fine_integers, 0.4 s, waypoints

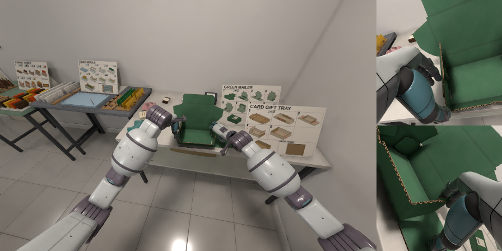R 805 -149 820, 50 -6 -86, 72 57 38, 84, tips 17 11 153, 32 119 154, 3 113 154. L 734 112 899, 5 -18 -98, -99 -17 -2, 63, tips 21 -17 153, 29 -100 154, 6 -100 155. Base. Head 4 42. Camera 204 6 1433, 74 5 -67, 7 -100 0
80525,-14916,82021,12348,23237,2565,8412,1686,1139,15312,3162,11914,15431,300,11269,15436,73386,11197,89876,23083,-19493,2368,6268,2130,-1683,15323,2940,-10011,15449,555,-9973,15469,0,0,0,687,7316

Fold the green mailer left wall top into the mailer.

80645,-14961,80442,12302,23395,2477,9163,2141,256,15320,3022,11469,15506,607,11383,15466,73367,8161,87992,22995,-19582,2205,6197,2146,-1655,15326,2995,-9867,15448,557,-9888,15508,-28,-11,1,693,7319
